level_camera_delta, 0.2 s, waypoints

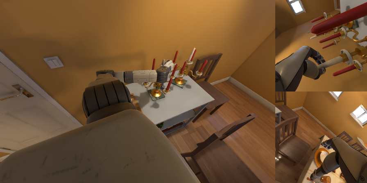R 546 286 -235, 1 100 2, 90 -2 43, 96, tips 15 -12 123, 21 106 124, 4 106 125, -13 107 122, -28 104 102. L 198 453 645, -24 32 92, -96 4 -26, 11, tips 13 -33 124, 23 -59 126, 5 -59 125, -10 -43 56, -22 -41 51. Base. Head 66 50. Camera 1601, 0 76 64, 100 0 0

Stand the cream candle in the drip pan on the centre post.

R501500502500500500500 L499501502499500501489t501496499i500502499m500501499r500500500l500500500 B500500500 E500500
